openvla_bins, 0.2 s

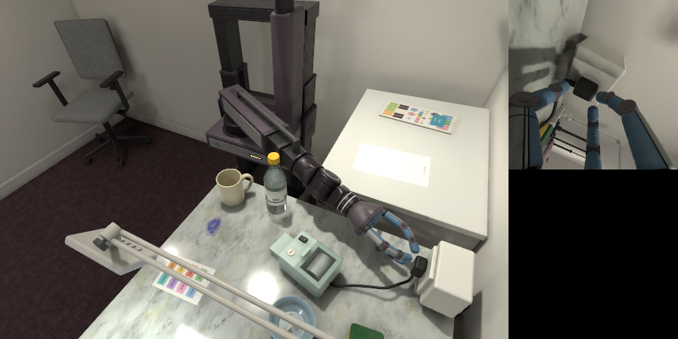R 348 186 616, 64 58 -50, -6 -61 -79, 38, tips 0 -49 147, 9 8 150, -18 10 148. Camera 681, -10 -71 -69

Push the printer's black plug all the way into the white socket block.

124 126 131 128 131 131 69 128 128 128 129 128 126 127 129 127
